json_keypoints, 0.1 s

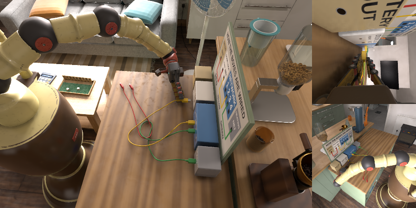R 689 184 42, 26 -96 -9, 0 -10 100, 13. Base. Camera 635 -382 768, -6 58 -81, 100 9 -1
{"arm": {"points": [658.4, 299.9, 53.0, 689.3, 186.1, 25.3, 689.4, 182.9, 57.9]}, "base": [0.0, 0.0, 0.000]}

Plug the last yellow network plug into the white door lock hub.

{"arm": {"points": [659.2, 298.4, 51.4, 690.4, 184.0, 30.4, 690.5, 182.1, 50.3]}, "base": [-0.1, 0.0, 0.000]}
